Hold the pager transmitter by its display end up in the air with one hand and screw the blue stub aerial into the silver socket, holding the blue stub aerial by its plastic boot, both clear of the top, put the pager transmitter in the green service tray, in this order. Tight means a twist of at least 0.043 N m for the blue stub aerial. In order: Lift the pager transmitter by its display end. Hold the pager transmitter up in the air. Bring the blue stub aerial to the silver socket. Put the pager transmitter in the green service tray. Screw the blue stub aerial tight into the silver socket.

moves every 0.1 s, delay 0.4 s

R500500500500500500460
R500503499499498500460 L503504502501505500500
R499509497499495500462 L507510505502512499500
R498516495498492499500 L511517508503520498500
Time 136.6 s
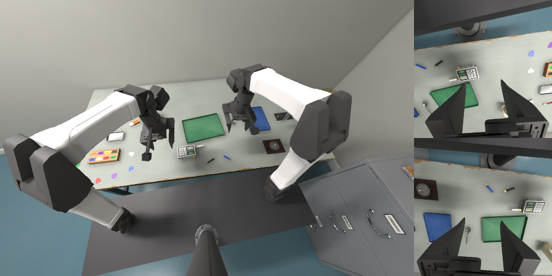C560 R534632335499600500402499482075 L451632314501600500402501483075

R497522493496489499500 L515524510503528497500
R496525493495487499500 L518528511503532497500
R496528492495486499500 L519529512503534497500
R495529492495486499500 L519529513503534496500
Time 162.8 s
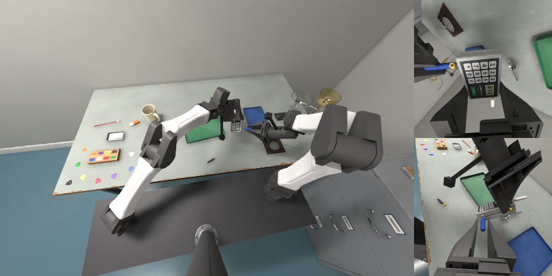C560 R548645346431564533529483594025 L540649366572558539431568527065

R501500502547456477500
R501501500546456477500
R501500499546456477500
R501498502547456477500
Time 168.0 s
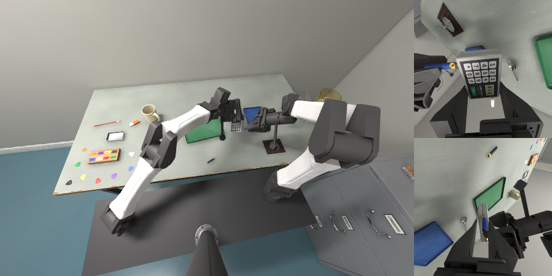C560 R549647346431565532429431488025 L541649366571558540431567526065

R500499500548456477500
R500498500548456477500
R501498500544459478500
R501499500530472485500
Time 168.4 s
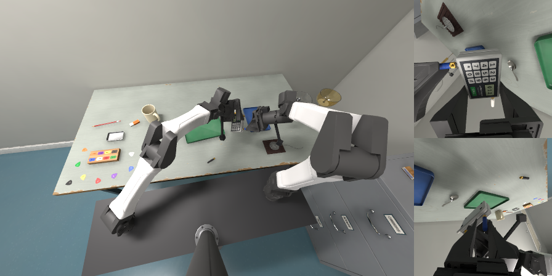C560 R549646347431565533438472426025 L541649366571558540431567526065

R500500500515487492500
hold
hold
R502501499484516508483
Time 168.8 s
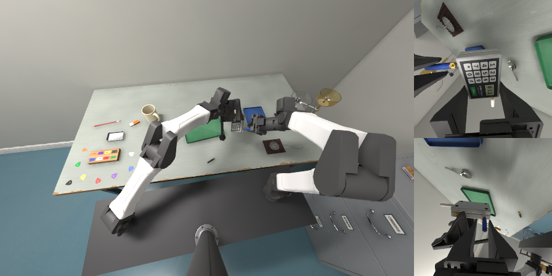C560 R549646347431565533491538408025 L541649366571558540431567526065

R503501500467531517500
R502499502456541522500
R501498503453544523500
R501498503453545522500
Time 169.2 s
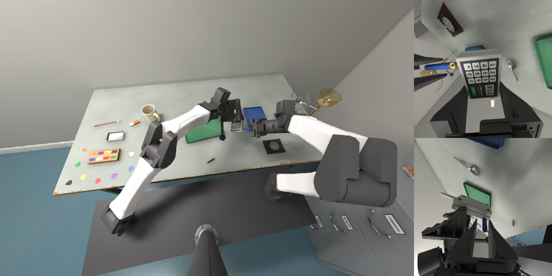C560 R549646348432565533511554417025 L541649366571558540431567526065

R501498503454544522497
R501499503454545522500
R501499504454545522500
R501501503454544522500
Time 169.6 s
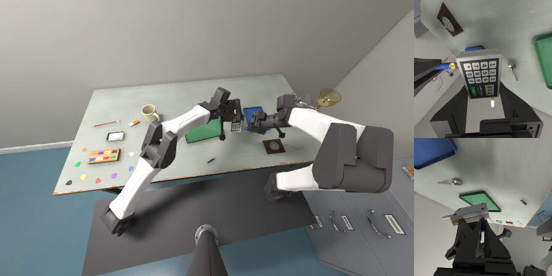C560 R550646346431565532461504408009 L541649366571558540431567526065

R502502502454544522500
R502502502453545522500
R503502503454544521500
R503500503455544521500
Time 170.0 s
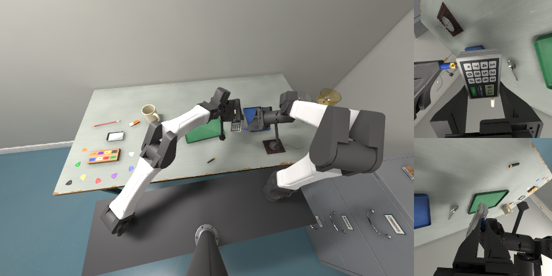C560 R549646346431565532428443460009 L540649366571558540431567526065

R504498503456544521500
R504499503455545521500
R504499503455545521500
R502500503456544520500
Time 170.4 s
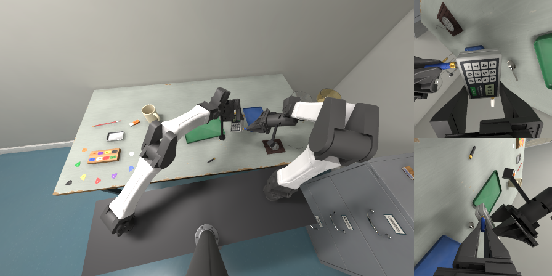C560 R549646346430564532450424542009 L540649366571558540431567526065

R501501502457541519500
R501501501471528513500
R501501500487513505500
hold
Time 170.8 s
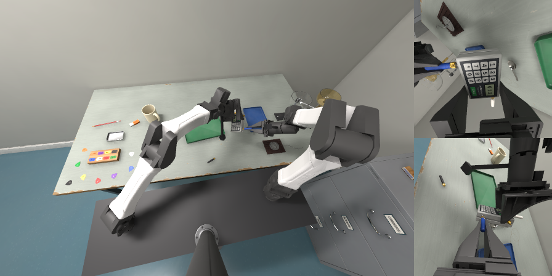C560 R548645346430564533508462592009 L541649366571558540431567526065

hold
R505501500517485491516
R508501500534470483500
R506503501543459478500
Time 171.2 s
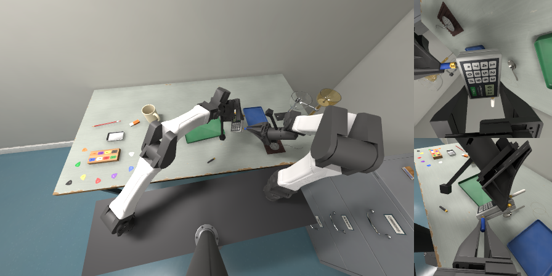C560 R548645347430564533545504589009 L541649366571558540431567526065

R502504501545456476500
R501502501546456476500
R501499501546457477500
R501499501547456477500
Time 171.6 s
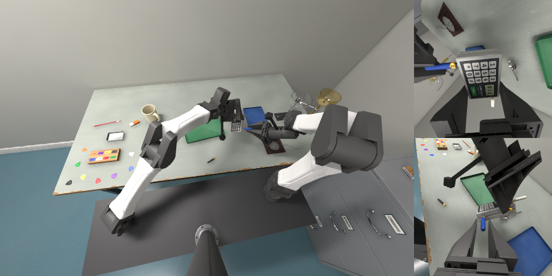C560 R549645346431564533530483594025 L541649366572558539431567526065

R501500501547456477500
R501500499546456477500
R501499499546456477500
R501498502547456477500
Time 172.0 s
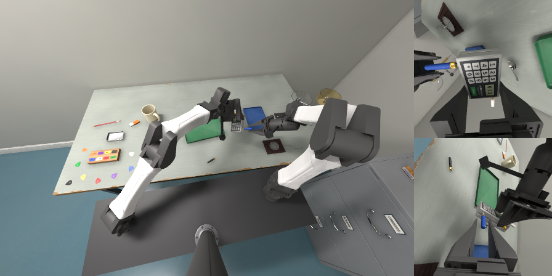C560 R549645346432565533475436573025 L541649366572558539431567526065

R502497505548456477500
R502497504548456478500
R501499501547456477500
R500500500547456477500
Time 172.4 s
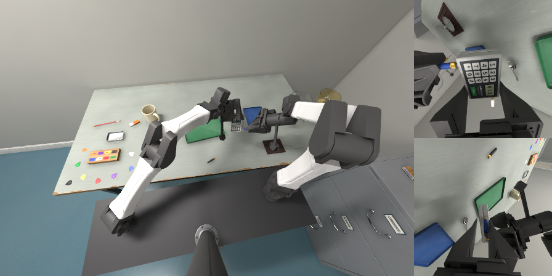C560 R549647345431565532429430490025 L541648366572558539431567526065

R500499500547457477500
R501499501547456477500
R501498501544459478500
R501499500530472485500
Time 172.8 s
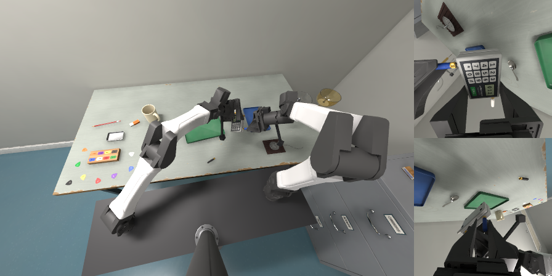C560 R550646347431565533443480420025 L541648366572558539431567526065

R501500499515487493500
hold
hold
R501500500484516508483
